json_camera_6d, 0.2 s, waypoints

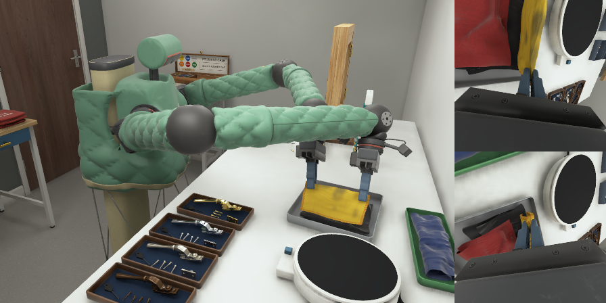R 359 120 895, -18 98 -8, -45 -16 -88, 5. L 238 94 956, -7 99 -14, -50 -16 -85, 5. Base. Camera 558, 0 -92 -39
{"right": {"position": [0.359, 0.120, 0.895], "rotation": [0.877, 0.124, -0.465, -0.445, -0.158, -0.881], "gripper": 0.005}, "left": {"position": [0.238, 0.094, 0.956], "rotation": [0.860, -0.011, -0.509, -0.505, -0.159, -0.849], "gripper": 0.005}, "base": [0.000, 0.000, 0.000]}

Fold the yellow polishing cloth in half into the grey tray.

{"right": {"position": [0.360, 0.127, 0.900], "rotation": [0.878, 0.127, -0.462, -0.436, -0.187, -0.880], "gripper": 0.000}, "left": {"position": [0.239, 0.101, 0.962], "rotation": [0.856, -0.008, -0.517, -0.508, -0.199, -0.838], "gripper": 0.000}, "base": [0.000, 0.000, 0.000]}
